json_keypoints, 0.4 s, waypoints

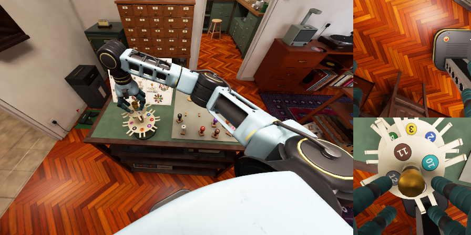R 529 -19 234, 0 0 -100, -25 -97 0, 40, tips 19 -28 131, 19 28 131, -19 26 130, -19 -26 130. L 292 451 398, 0 0 -100, 0 -100 0, 112, tips 19 66 131, 19 -66 131, -19 -66 131, -19 66 131. Base. Head -26 52. Camera 120 -30 622, 55 -27 -79, -44 -90 0
{"right": {"points": [528.6, -19.1, 353.6, 536.3, 9.6, 233.6, 521.3, -48.0, 233.7], "thumb": [19.1, -28.2, 130.7], "index": [18.6, 27.6, 130.9], "middle": [-18.6, 25.8, 130.4], "ring": [-18.6, -25.9, 130.5]}, "left": {"points": [292.7, 450.3, 518.0, 292.0, 384.7, 397.9, 292.3, 516.4, 398.2], "thumb": [18.6, 66.1, 131.0], "index": [18.6, -66.1, 131.0], "middle": [-18.6, -66.1, 131.0], "ring": [-18.6, 66.1, 131.0]}, "base": [0.0, 0.0, 0.000], "head": [-0.451, 0.916]}

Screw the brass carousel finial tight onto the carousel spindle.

{"right": {"points": [528.0, -25.2, 354.2, 526.2, 4.4, 234.1, 530.1, -55.2, 234.2], "thumb": [19.1, -27.8, 130.7], "index": [18.6, 27.7, 130.8], "middle": [-18.6, 26.8, 130.5], "ring": [-18.6, -26.2, 130.6]}, "left": {"points": [292.6, 450.1, 518.2, 291.8, 384.5, 398.1, 292.1, 516.2, 398.3]}}
